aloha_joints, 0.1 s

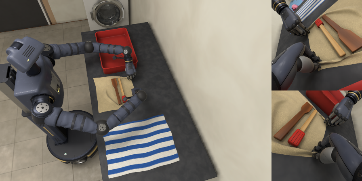R joints 69 24 -65 61 98 -75 -62, 618 -90 875, 0 0 -100, -1 100 0, 0, tips 14 42 124, 22 51 126, 4 51 126, -13 47 122, -27 49 109. L joints 65 25 -57 63 92 -78 -61, 615 104 876, 1 0 -100, -1 100 0, 0, tips 13 -39 126, 22 -50 126, 4 -50 126, -13 -47 122, -28 -49 110. Torso joints 660. Base. Camera 449 -771 2082, 13 52 -84, 97 -23 1
[1.131, 0.430, -0.995, 1.099, 1.602, -1.369, -1.066, 0.00, 0.013, -0.039, 0.126, 0.022, -0.050, 0.126, 0.004, -0.050, 0.126, -0.013, -0.047, 0.122, -0.028, -0.049, 0.110, 1.206, 0.416, -1.140, 1.058, 1.704, -1.310, -1.084, 0.00, 0.014, 0.042, 0.124, 0.022, 0.051, 0.126, 0.004, 0.051, 0.126, -0.013, 0.047, 0.122, -0.027, 0.049, 0.109, 0.660, 0.000, 0.000, 0.000]

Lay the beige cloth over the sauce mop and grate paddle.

[1.129, 0.426, -0.996, 1.085, 1.601, -1.369, -1.074, 0.00, 0.020, -0.079, 0.105, 0.019, -0.028, 0.115, 0.005, -0.040, 0.120, -0.013, -0.046, 0.122, -0.027, -0.049, 0.110, 1.205, 0.411, -1.142, 1.044, 1.703, -1.312, -1.091, 0.00, 0.019, 0.077, 0.105, 0.019, 0.031, 0.116, 0.005, 0.041, 0.121, -0.013, 0.048, 0.122, -0.027, 0.049, 0.109, 0.659, 0.000, 0.000, 0.000]
